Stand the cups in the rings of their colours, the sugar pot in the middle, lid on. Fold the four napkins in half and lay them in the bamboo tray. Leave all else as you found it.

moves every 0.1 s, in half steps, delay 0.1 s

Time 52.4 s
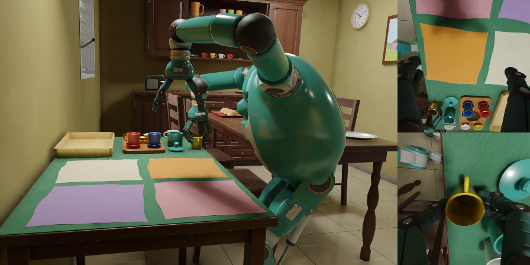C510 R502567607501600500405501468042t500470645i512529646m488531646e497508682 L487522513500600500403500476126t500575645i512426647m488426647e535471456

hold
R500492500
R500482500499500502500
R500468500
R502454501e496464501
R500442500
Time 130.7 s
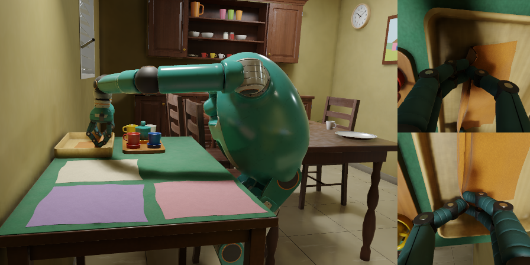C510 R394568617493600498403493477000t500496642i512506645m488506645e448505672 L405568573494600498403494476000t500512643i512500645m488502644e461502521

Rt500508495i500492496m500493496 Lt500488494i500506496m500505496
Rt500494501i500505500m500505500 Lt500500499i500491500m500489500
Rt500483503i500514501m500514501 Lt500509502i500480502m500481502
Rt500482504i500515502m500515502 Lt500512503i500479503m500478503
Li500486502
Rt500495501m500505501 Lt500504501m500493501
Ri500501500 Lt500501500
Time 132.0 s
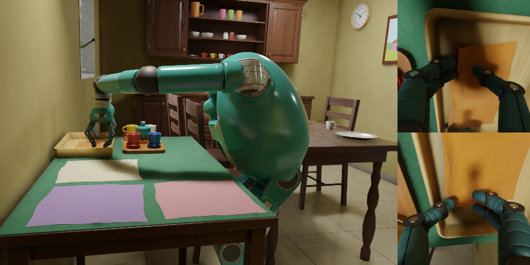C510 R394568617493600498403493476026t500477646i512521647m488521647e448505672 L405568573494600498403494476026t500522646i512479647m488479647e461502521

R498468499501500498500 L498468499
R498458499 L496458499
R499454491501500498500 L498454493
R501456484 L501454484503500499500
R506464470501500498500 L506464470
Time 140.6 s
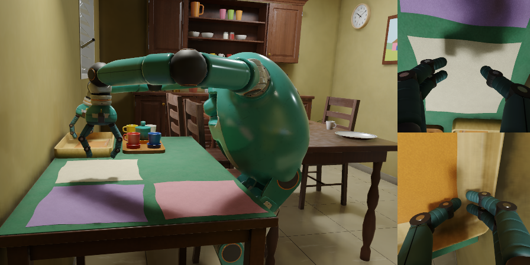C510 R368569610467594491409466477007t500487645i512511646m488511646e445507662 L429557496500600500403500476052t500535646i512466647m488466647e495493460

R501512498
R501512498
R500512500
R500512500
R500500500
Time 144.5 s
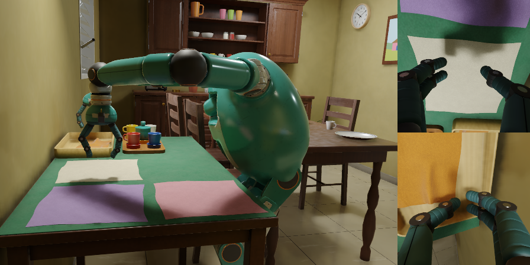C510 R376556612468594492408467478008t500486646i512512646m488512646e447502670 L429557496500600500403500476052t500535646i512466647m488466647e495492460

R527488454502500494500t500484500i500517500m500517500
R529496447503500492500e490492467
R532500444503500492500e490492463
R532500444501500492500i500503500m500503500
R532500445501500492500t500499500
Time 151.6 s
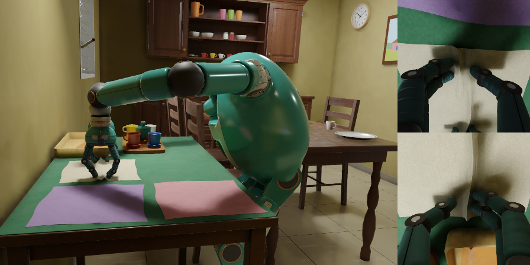C510 R416574538500600499403500476020t500481646i512521647m488516647e454509602 L429573496500600500403500476022t500518645i512478647m488478646e493500461

Rt500506500i500495500m500495500 Lt500495500i500505500m500504500
Rt500506500i500494500m500495500 Lt500495500i500505500m500505500
Rt500506500i500494500m500495500 Lt500495500i500505500
R498506499t500506500i500494500m500495500 Lt500495500i500505500m500505500
Rt500506500i500494500m500495500 Lt500495500i500505500m500505500
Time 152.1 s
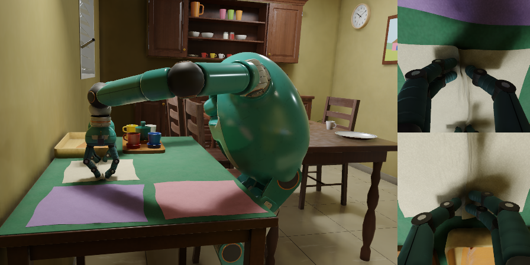C510 R416574538500600499403500476006t500489646i512515647m488509647e454509602 L429573496500600500403500476010t500510645i512482647m488483646e493500461

Rt500506500i500494500m500494500 Lt500495500i500505500m500505500
R500506500t500507499i500494499m500494499 Lt500495500i500505500m500505500
Rt500507499i500493499m500493499 L499506497t500494500i500506500m500505500
R499506502t500503499i500494500m500498499 Li500501500m500505500
Ri500494500 L499506497t500499499m500506500
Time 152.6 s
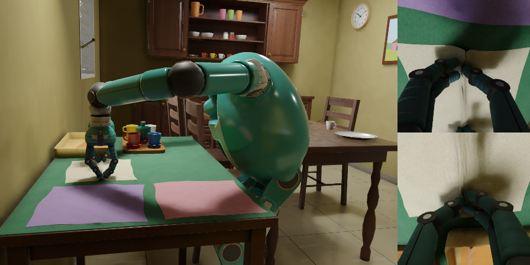C510 R416574538500600500403500476000t500493647i512508647m488506648e454509602 L429573496500600500403500476001t500505647i512486647m488488647e493500461

Ri500493499 L501506498m500507499
Rt500508496i500494497m500493497 Lt500489495i500509497m500508497
R500506500t500517491i500488494m500486494 Lt500480490i500516494m500514493
Rt500525485i500482490m500480490 Lt500474485i500521491m500519490
Rt500527484i500480489m500479489 Li500519491
hold
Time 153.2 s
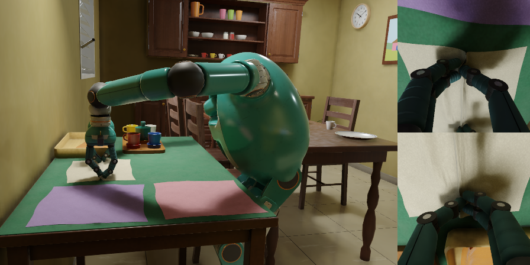C510 R416574538500600499403500476000t500495646i512506647m488504647e454509602 L429573496500600500403500476000t500501645i512488646m488489647e494500461

Rt500525485 Lt500478486
R499506502
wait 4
R499502502 L501502498
R499498502 L501496498
R500492500 L501492498
R500484500502500501500 L499484497
R500478500 L501478498
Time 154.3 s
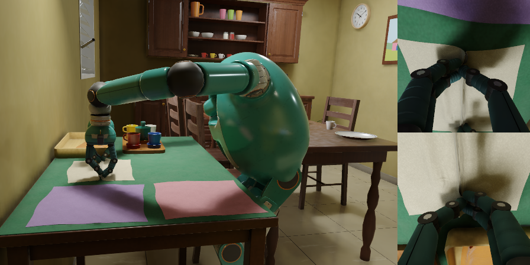C510 R416573538500600500403500476000t500496645i512507647m488504647e454508602 L429572496500600500403500476000t500500645i512489646m488490647e494500461

R500474500 L501474498
R499468502 L501468498
R499462502 L498462499
R499458502 L500458500
R500456500 L501458498
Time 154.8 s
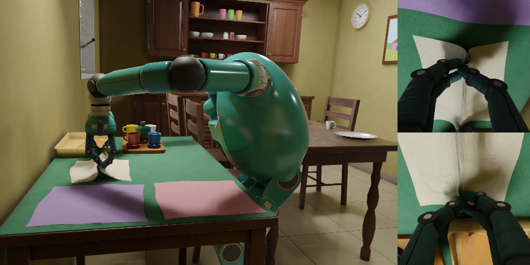C510 R416565538500600500403500475000t500496645i512507647m488504647e453504602 L428564496500600500403500476000t500500644i512489646m488490646e494496461

R500454500 L501456498
R500456500 L500456500
R499456502 L500456500
R500456500 L501456498
R502454501 L500456500
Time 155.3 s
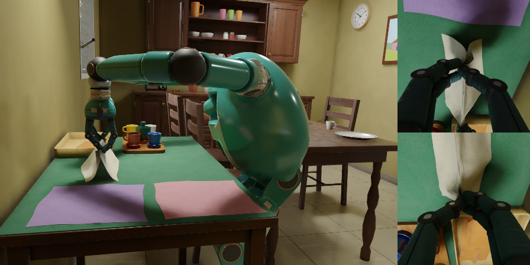C510 R416553538500600500403500475000t500496645i512507647m488504647e453498602 L429552496500600500403500476000t500500644i512489646m488490646e495491460

R502456501 L500456500
R500456500 L498458499
R500460500 L498462499
R500466500 L500468500
R500476500 L500476500
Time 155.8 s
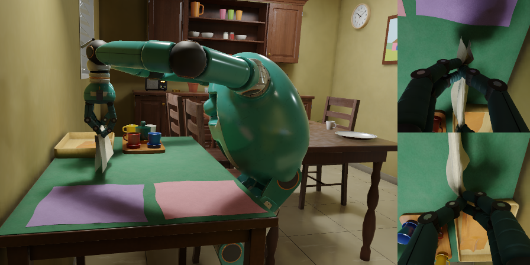C510 R416540537500600500403500475000t500496645i512507647m488504647e453491601 L428541496500600500403500476000t500500644i512489646m488490646e495487461

R500486500 L500486500
R500494500 L500494500
hold
hold
hold
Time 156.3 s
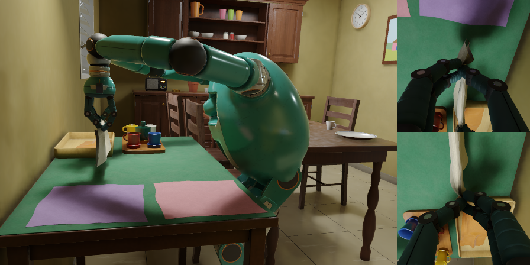C510 R416537537500600500403500475000t500496645i512507647m488504647e454489601 L428537496500600500403500476000t500500644i512489646m488490646e494486461

hold
R495498507499502502500e493492508 L494498504
R491494514 L487494512499500502500
R483488526498500506500 L477488524498500506500
R475486534497500508500 L469486534497500508500
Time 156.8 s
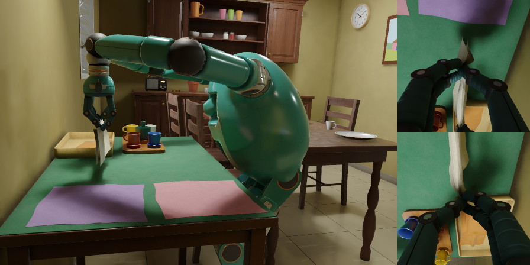C510 R415536539499600500403499476000t500496645i512507647m488504647e453488602 L427536497499600500403499476000t500500644i512489646m488490646e493486462

R468486544497500509500 L461486544499500510500e469492527
R463486551498500512500 L457486551498500512500e468490531
R461488556498500512500 L457490555498500512500
R462494559497502509500 L459494558498500512500
R460498560497500509500 L458498560496500511500
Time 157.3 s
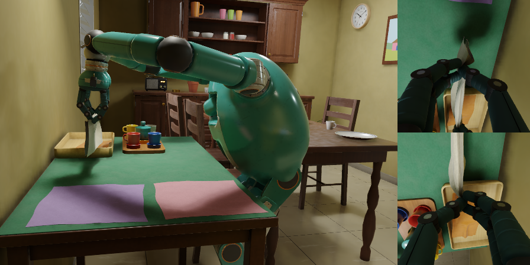C510 R406532551489599498404489476000t500496645i512506647m488504647e447488617 L417533509490599498403490476000t500500644i512489646m488490646e485484470

R460500560499500510500 L460500560496500511500
R462502561499500510500 L462502561499500510500
R462500561499500510500 L462500561499500510500
R459500562499500510500e496498560 L460500560498500512500
R459500562496500511500 L460502560498500512500
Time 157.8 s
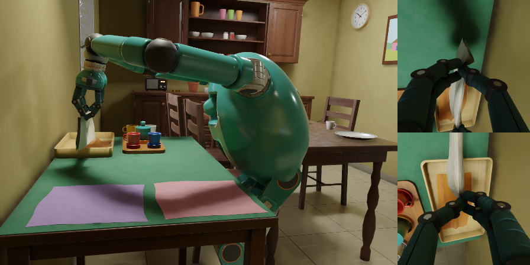C510 R395532567480598496405480477000t500496645i512506647m488504647e443489633 L406532526481598495405480477000t500500644i512489646m488490646e475485482

R462502561496500511500 L460502560496500511500
R462502561499500510500 L460500560496500511500
R460500560499500510500 L462500561498500512500
R460500560499500510500 L462500561498500512500
R460500560498500512500 L460500560498500512500
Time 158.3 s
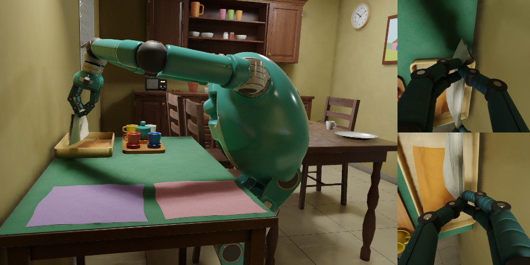C510 R384532584470595493407469478000t500496645i512506647m488504647e443490648 L394533542471595492408470477000t500500644i512489646m488490646e467485497

R460502560496500511500 L460502560499502510500
R462502561497500509500 L460502560499502510500
R462502561499500510500e510498544 L462500559496500511500
R464502555499500510500 L466504556496500511500
R468506548497500508500 L468508548499500510500
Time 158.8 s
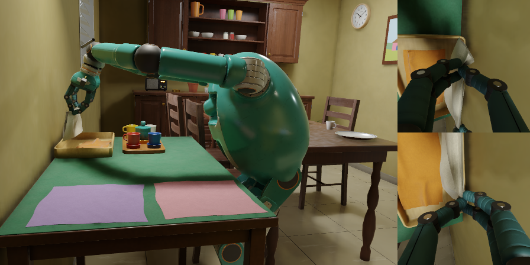C510 R373533600461592491411460478000t500496645i512506647m488503647e445492661 L383533559461592490411460478000t500500644i512489646m488490646e462486515

R477516536498500506500 L475514534
R485524524 L486522523
R494530511 L494530511
R499534502501500498500 L499536502
R503534499501500496500 L502536501501500498500
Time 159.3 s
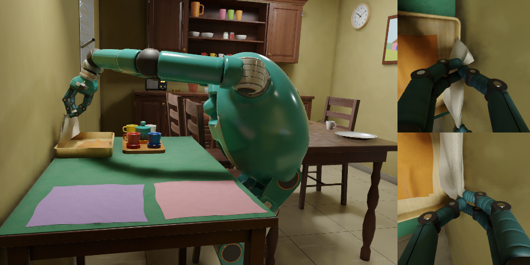C510 R367538609457590490413456479000t500496645i512506647m488503647e446495666 L378538567458590490413456479000t500500644i512489646m488490646e461489527

R504534501501500496500 L502534501501500496500
R508532503502500494500 L508532501500500494500
R512528502502500494500 L512528502500500494500
R516526503503500492500 L516524503503500492500
R519524507501500492500 L520524505503500491500
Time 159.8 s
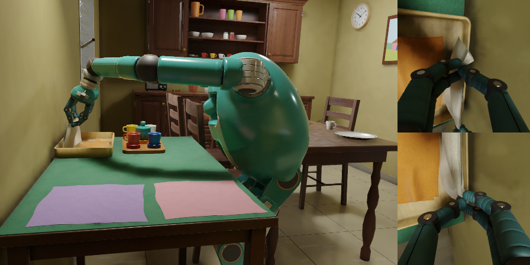C510 R369546609461592491411460478000t500496645i512506647m488503647e446498666 L379547568461592490411460478000t500500644i512489646m488490646e461493527

R520522505501500490500 L520522505503500491500
R521522505501500490500 L521522505501500490500
R521522505503500491500 L522522503501500490500
R521522505503500491500 L523522506503500491500
R521520505502500488500 L521520505504500489500
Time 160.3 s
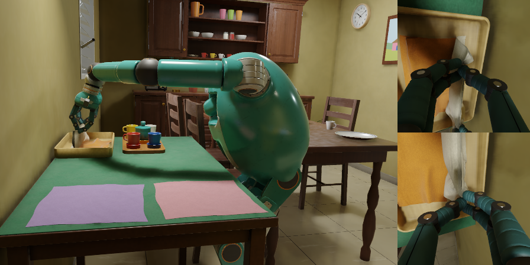C510 R375553611469595493408468478000t500496645i512506647m488503647e446501667 L385553569469595492408468478000t500500644i512489646m488490646e461496526

R521520505502500488500 L522520503502500488500
R521520505504500489500 L521520505502500488500
R523522506504500489500 L523520506502500488500
R523520506502500488500e501500503 L523520506504500489500
R523518506502500488500 L523520506503500491500
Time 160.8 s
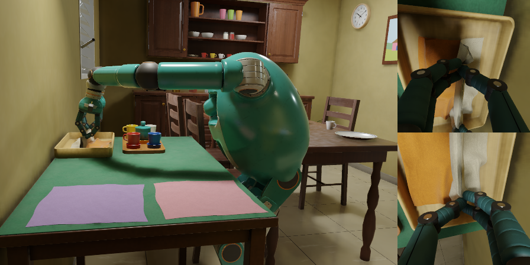C510 R381558612479598496405479477000t500496645i512507647m488503647e446503667 L391558571480598495405479477000t500500644i512489646m488490646e461499526

R523516506501500490500 L524518504501500490500
R525520507503500491500 L526518505501500490500
R525518507503500491500 L525518507503500491500
R523516506501500490500 L523516506503500491500
R521514505501500490500 L521514505501500490500
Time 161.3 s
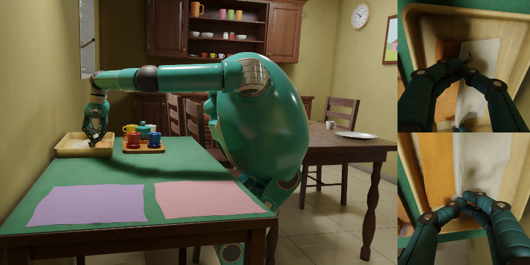C510 R388564614489599498403489477000t500496645i512507647m488503647e447504668 L398564572489599498403488477000t500500644i512489646m488490646e461502524

R520512505503500492500 L520512505501500492500
R514510503502500494500 L514510503502500494500
R508506501 L508506501501500496500
R504502501
L502502501
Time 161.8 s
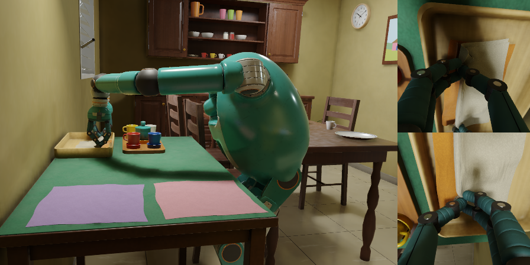C510 R393566615495600499403495477000t500496645i512507647m488503647e447505669 L403567573495600499403495476000t500500644i512489646m488490646e461504524

hold
L500500500
hold
Rt500517490i500485492m500488493 Lt500486491i500513494m500513494
Rt500500497i500500497m500503498 Lt500504498i500502498m500501498
Rt500484500i500512499m500516500 Lt500519501i500492500m500491500
Rt500481501i500515500m500518501 Lt500522502i500489501m500488501
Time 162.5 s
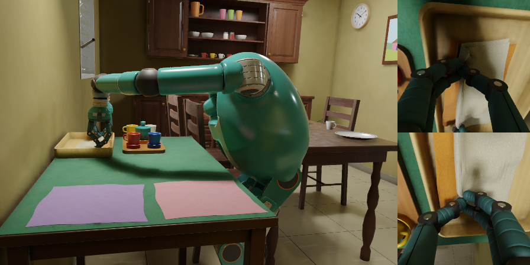C510 R393566615495600499403495477000t500496645i512507647m488504646e447505669 L403567574495600499403495477000t500501644i512489646m488491646e461504524

Rt500482501i500514501m500515501 Lt500519502m500489501
Rt500492500i500507500m500507500 Lt500508501
Rt500498500i500502500 Lt500502500m500498500
hold
hold
hold
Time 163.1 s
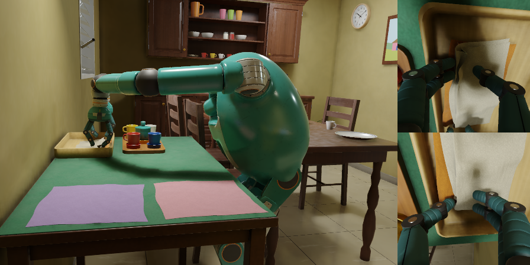C510 R393566615495600499403495477027t500477645i512522646m488521646e447505669 L403567574495600499403495477026t500523646i512479647m488479646e461504524

hold
R500496500t500497500i500503500m500503500 L500496500t500503500i500497500m500497500
R500492500 L500490500
R500484500 L501482498
R500476500 L501476498
R500470500 L501470498500498500500
R502466501 L500466500
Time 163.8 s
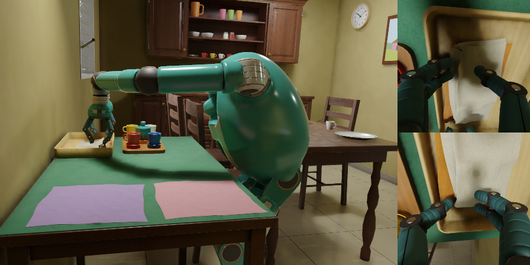C510 R393563615495600499403495476033t500474645i512524647m488524646e447504670 L403563573495600499403495477032t500525646i512476647m488476646e461502523

R502464501 L500464500
R499464502 L503466499
R499470502 L501470498
R500474500 L501472498
R500482500 L500480500
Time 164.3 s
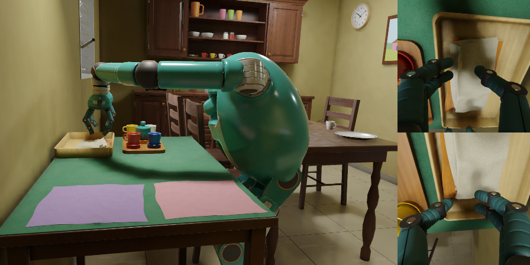C510 R393555616495600499403495476033t500474645i512525647m488524646e447500670 L403555573495600499403495476032t500526646i512476647m488476646e461497522

R500488500 L500488500
hold
L500498500
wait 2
B500501500
B500504500
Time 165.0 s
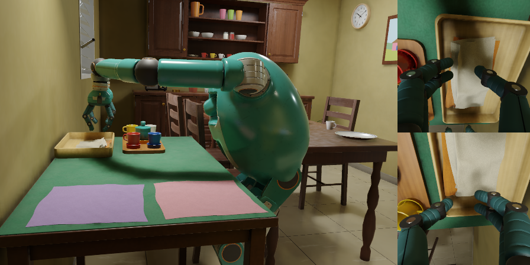C510 R393551616495600499403495476033t500474645i512525647m488524646e447498670 L403551573495600499403495476032t500526646i512476647m488476646e461496522

B499508500
B498513500
B498518500
B498522500
B497525500
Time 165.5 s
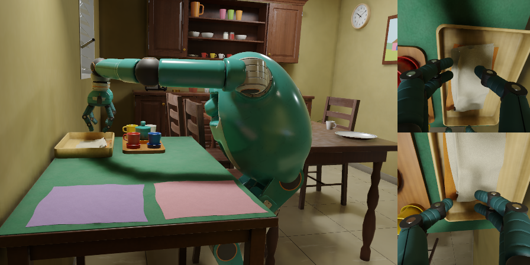C510 R394551611495600499403495476033t500474645i512525647m488524646e449498665 L405551568495600499403495476032t500526646i512476647m488476646e462496517

B497528500
B497530500
B497533500
B496535500
B496536500
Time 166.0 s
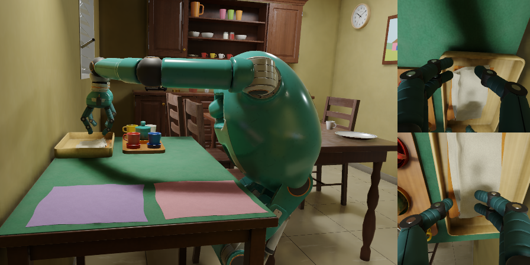C510 R398551595495600499403495476033t500474645i512525647m488524646e453498649 L409551553495600499403495476032t500526646i512476647m488476646e466496502

B496537500
B496538500
B496537500
B496537500
B496536500
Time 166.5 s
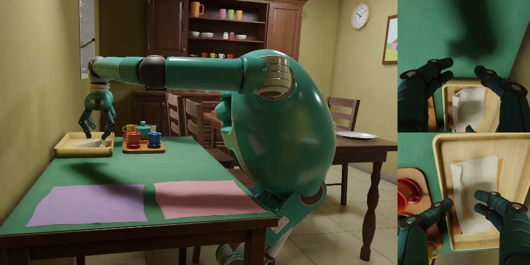C510 R404551575495600499403495476033t500474645i512525647m488524646e458498630 L414551533495600499403495476032t500526646i512476647m488476646e472496482

B496533499
B497530500
B497528500
B497526500
B497522500
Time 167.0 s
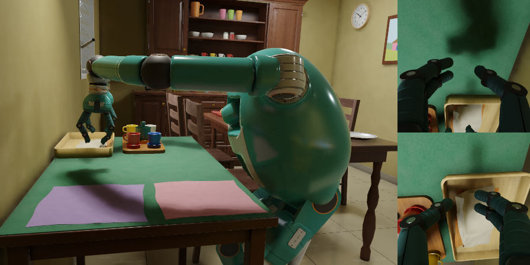C510 R409551558495600499403495476033t500474645i512525647m488524646e463498613 L419551516495600499403495476032t500526646i512476647m488476646e476496465

B498518500
B499514500
B499509500
B500504500
hold
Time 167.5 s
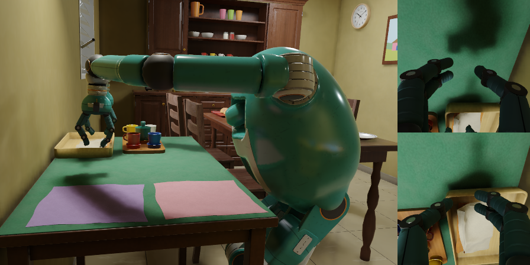C510 R411551549495600499403495476033t500474645i512525647m488524646e465498604 L421551507495600499403495476032t500526646i512476647m488476646e479496456

hold
hold
hold
hold
hold
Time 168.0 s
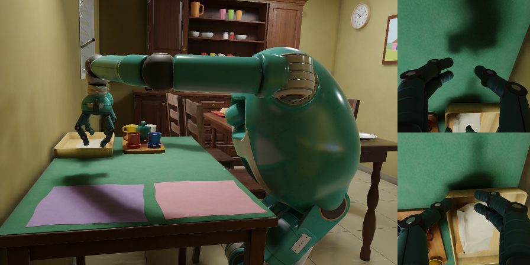C510 R411551549495600499403495477033t500474645i512525647m488524646e465498604 L421551507495600499403495476032t500526646i512476647m488476646e479496456

hold
R503500492t500495500i500505500m500506500 L503500492t500505500i500494500m500494500
R506500483 L506500483
R509500469 L509500469
R513500456 L513502456
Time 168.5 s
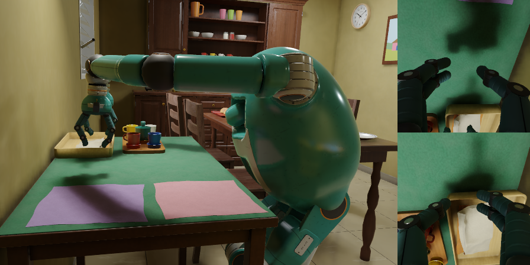C510 R412551547495600499403495476041t500470645i512528647m488529646e465499603 L422551504495600499403495476041t500530646i512471647m488471647e479496454

R517500445 L517502445501502498500
R519500439501502498500 L518502436
R520500437 L519500434
R521502435 L519502433501500498500
R521502435 L521500433
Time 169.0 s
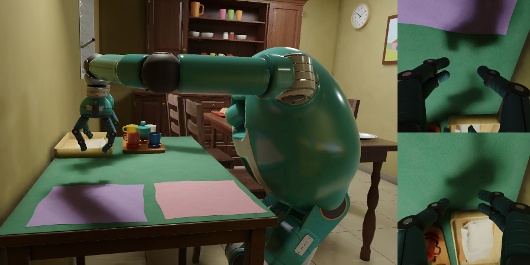C510 R417551531496600500403496477043t500469645i512529647m488530646e462500593 L427551488496600499403495477043t500530646i512470647m488470647e482496437

R521500435 L521502435499500497500
R521500435501500498500e494494449 L518500436499502497500
R520502437 L519502434
R521500435 L521500433501500498500
R521502435498502499500 L521502435
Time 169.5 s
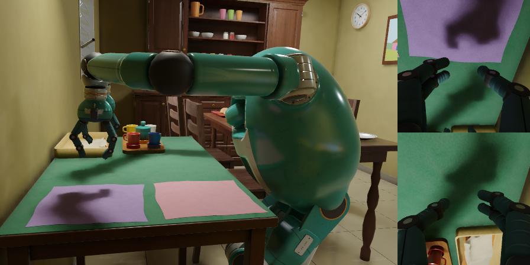C510 R422552514497600500403497477043t500469645i512529647m488530646e460499580 L432551470497600499403497478043t500530646i512470647m488470647e488496421

R521500435 L519502434501502498500
R520502437501500498500 L519500434
R520502437501500498500 L521500435
R521500435 L521500435501500498500
R521500435 L519502434
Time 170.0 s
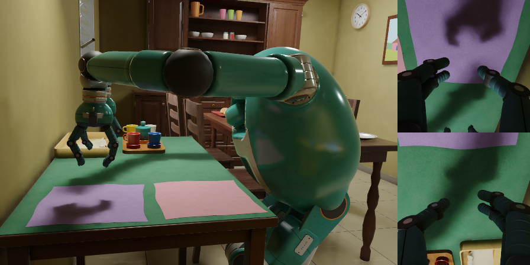C510 R428552496498600500402498478043t500469645i512529647m488530646e461500564 L438552452498600500402498478043t500530646i512470647m488470647e497496408

R521502435501502498500 L519500434
R520502437e517490438 L521502435499502497500
R522500438 L521502435
R519504439 L517504438
R518508443 L516508442
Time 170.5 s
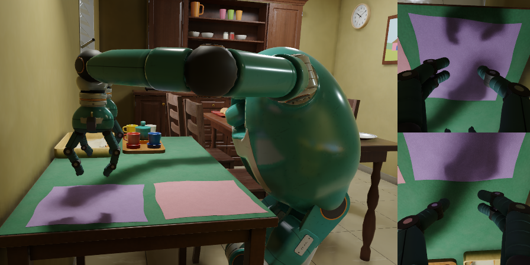C510 R434552478499600500402500479043t500469645i512529647m488530646e465498547 L443552435499600500402499479043t500530646i512470647m488470647e507495398

R513514456 L514514454501500498500
R511520470500500500500 L511520470
R505520485 L503520484
R502516494 L500516494
L501508498
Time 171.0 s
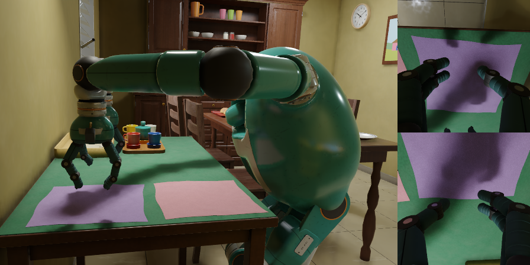C510 R437556470500600500402500479043t500469645i512529647m488530646e471500536 L446557425500600500402500479043t500530646i512470647m488470647e513496393

R500504500
hold
hold
R497502501 L500502500
R497506501 L498506499
R498514499 L498514499
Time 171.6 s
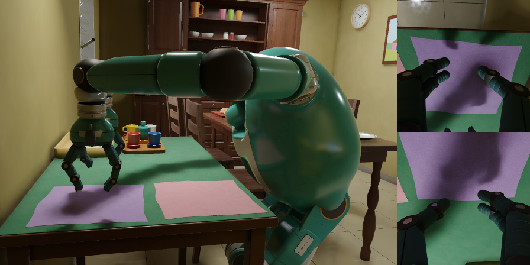C510 R437558470499600500402500479043t500469645i512529647m488530646e471500536 L446557425500600500402500479043t500530646i512470647m488470647e514496393

R496520499 L497520501
R494524500499500497500 L497524501
R494526500 L497526501
R496528501 L496528501
R496528501 L496528499
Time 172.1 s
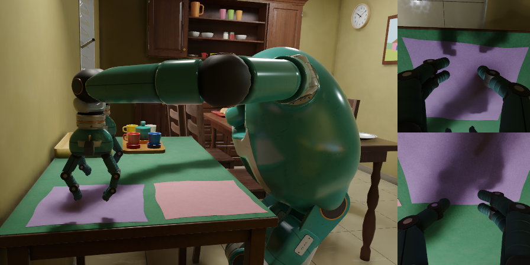C510 R435564469501600500402501479043t500469645i512529647m488530646e472503534 L445563426500600500402500479043t500530646i512470647m488470647e513499394

R494528500 L496528499
R494528498 L498528499
R496526501 L497526501
R496522501 L497520501
R496516501 L498514499
